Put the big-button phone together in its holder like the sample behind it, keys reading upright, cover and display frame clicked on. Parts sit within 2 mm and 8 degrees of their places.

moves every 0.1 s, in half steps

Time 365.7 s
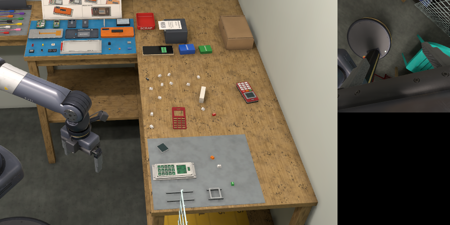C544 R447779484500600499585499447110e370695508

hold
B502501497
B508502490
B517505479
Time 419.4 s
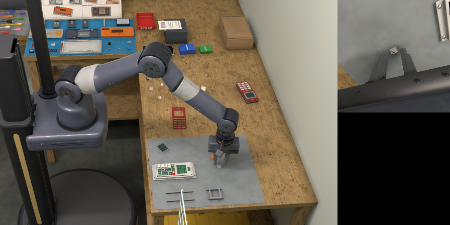C544 R566846542500600500400500503030e500737560

hold
hold
R497498499
hold
R497496499
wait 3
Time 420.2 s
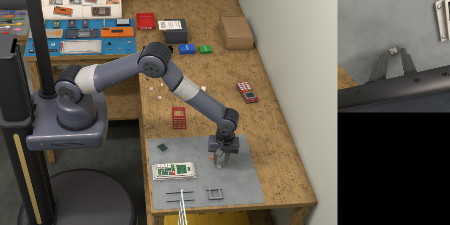C544 R566845542500600500400500502030e500737560

R496510502500496500490
R497518503500494500500
R497520503
R499514503
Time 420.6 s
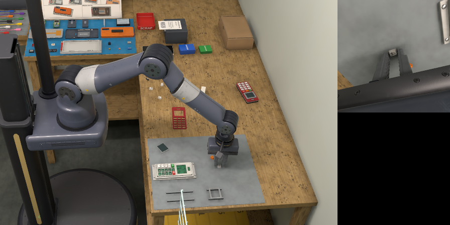C544 R566849542499600500400499500020e501739560

hold
R499502498499500498490
hold
hold
hold
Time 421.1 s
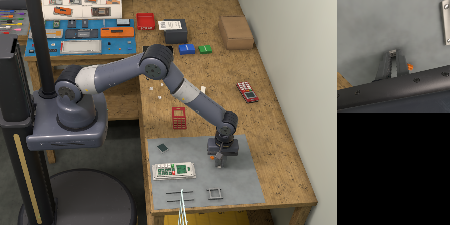C544 R566850542500600500400500500013e501739560

R498498501
R498492501
R496484500500498500500
R486472498500488500500
R472460493500474500500
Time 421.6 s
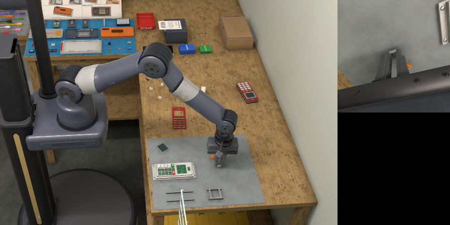C544 R565847542500600500400500496013e500737561

R449452484502452499500
R426454479502430499500
R414466476500416500500
R412484477500414500500
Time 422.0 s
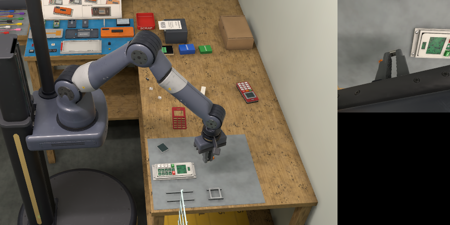C544 R550838538500600500413500450013e489724559

R411496475500414500500
R411502475500412500500
R409508476500410500500
R414512476500414500500
